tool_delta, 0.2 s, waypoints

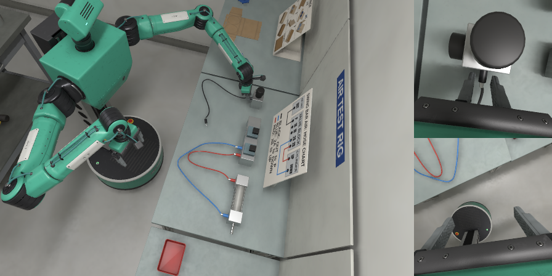R -223 972 437, 12 99 -5, -45 1 -89, 110. L 342 1268 948, 30 95 -7, -24 1 -97, 29. Base. Camera 2177, 7 89 46, 100 -7 0

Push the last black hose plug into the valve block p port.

R500500500500501500500 L489504478500501499500 B500500500
